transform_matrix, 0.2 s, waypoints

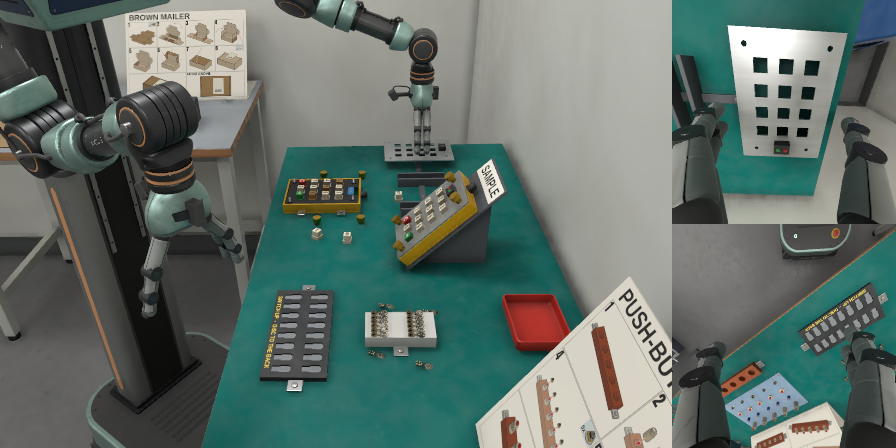R 476 -203 202, 0 0 -100, 0 100 0, 126, tips 0 -75 146, 12 74 147, -12 74 147. L 347 645 63, 0 0 -100, -57 82 0, 126, tips 0 74 146, 12 -72 147, -12 -72 147. Base. Camera 1030 -571 679, -53 66 -54, 80 61 -4
right matrix: -1.000 0.000 -0.003 0.476 0.000 1.000 -0.001 -0.203 0.003 -0.001 -1.000 0.202; gripper: 0.126; thumb: 0.000 -0.075 0.146; index: 0.012 0.074 0.147; middle: -0.012 0.074 0.147
left matrix: -0.824 -0.566 0.001 0.347 -0.566 0.824 0.003 0.645 -0.002 0.002 -1.000 0.063; gripper: 0.126; thumb: 0.000 0.074 0.146; index: 0.012 -0.072 0.147; middle: -0.012 -0.072 0.147
base: 0.000 0.000 0.000

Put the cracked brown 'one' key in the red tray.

right matrix: -1.000 0.000 -0.001 0.476 0.000 1.000 0.000 -0.203 0.001 0.000 -1.000 0.202
left matrix: -0.824 -0.566 0.002 0.347 -0.566 0.824 0.002 0.645 -0.003 0.001 -1.000 0.063; thumb: 0.000 0.074 0.145; index: 0.012 -0.073 0.146; middle: -0.012 -0.073 0.146
